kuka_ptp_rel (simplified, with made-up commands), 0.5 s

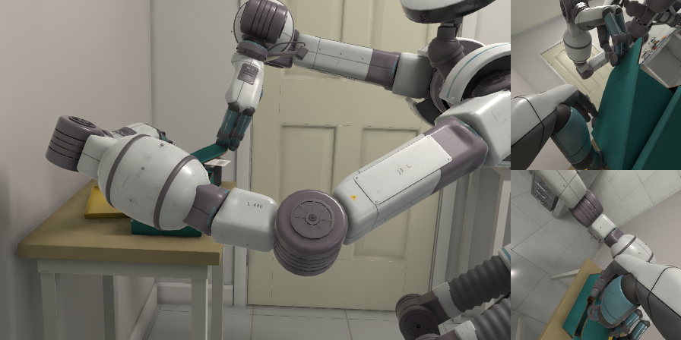R joints 135 19 -81 110 83 -81 0, 635 135 185, 29 -34 -89, 12 94 -32, 17, tips 21 39 153, 30 76 154, 6 75 153. L joints 96 30 -37 66 127 -98 -85, 808 131 100, -10 -63 -77, 41 68 -61, 73, tips 17 -10 152, 30 -103 154, 6 -103 154. Torso joints 274. Base. Camera 531 1334 431, 4 -97 -25, -100 -5 3

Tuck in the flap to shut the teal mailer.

R: PTP_REL {A1 0.16, A2 0.46, A3 -1.40, A4 3.89, A5 -5.52, A6 0.95, A7 1.80}
R: GRIP(23.6)
R: SET_index({index_x 0.6, index_y 1.1, index_z 0.1})
R: SET_middle({middle_x 0.5, middle_y 2.9, middle_z 1.7})
L: GRIP(57.2)
L: SET_thumb({thumb_x 4.4, thumb_y -2.8, thumb_z 0.3})
